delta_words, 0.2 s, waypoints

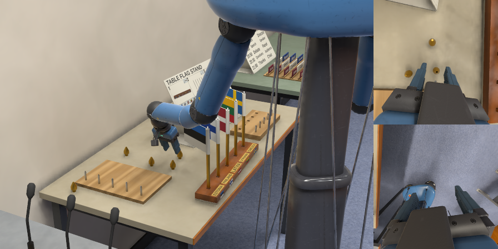R 681 832 2116, 0 100 0, 99 0 12, 94. L -69 1014 2067, 24 90 35, 82 0 -57, 46. Base. Camera 1865, 0 40 92, 100 1 0

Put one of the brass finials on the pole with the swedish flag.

R right 0 L right 3 down 18 near 8 ccw 1 B500500500
